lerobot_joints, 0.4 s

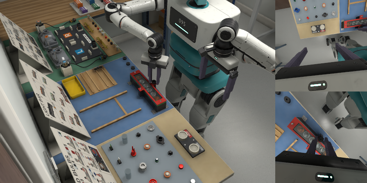R joints 87 16 -96 123 -97 86 -112, 286 -14 906, 1 0 -100, -63 77 0, 31. L joints 169 82 -126 131 -53 115 -126, 241 339 1142, 0 0 -100, 0 -100 0, 128. Torso joints 384. Base. Camera 876 857 1908, -34 -61 -72, -86 51 -2
{"right_j1.pos": 86.8, "right_j2.pos": 15.9, "right_j3.pos": -96.2, "right_j4.pos": 122.6, "right_j5.pos": -96.9, "right_j6.pos": 85.6, "right_j7.pos": -112.1, "right_grip.pos": 24, "left_j1.pos": 169.3, "left_j2.pos": 82.4, "left_j3.pos": -125.7, "left_j4.pos": 131.3, "left_j5.pos": -52.8, "left_j6.pos": 115.1, "left_j7.pos": -125.7, "left_grip.pos": 100, "t1.pos": 383.7, "forward.pos": 0.0, "left.pos": 0.0, "turn_left.pos": 0.0}

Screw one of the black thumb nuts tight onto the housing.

{"right_j1.pos": 86.9, "right_j2.pos": 15.8, "right_j3.pos": -96.2, "right_j4.pos": 122.6, "right_j5.pos": -96.8, "right_j6.pos": 85.5, "right_j7.pos": -114.6, "right_grip.pos": 9, "left_j1.pos": 169.3, "left_j2.pos": 82.5, "left_j3.pos": -125.7, "left_j4.pos": 131.3, "left_j5.pos": -52.8, "left_j6.pos": 115.2, "left_j7.pos": -125.7, "left_grip.pos": 100, "t1.pos": 383.7, "forward.pos": 0.0, "left.pos": 0.0, "turn_left.pos": 0.0}
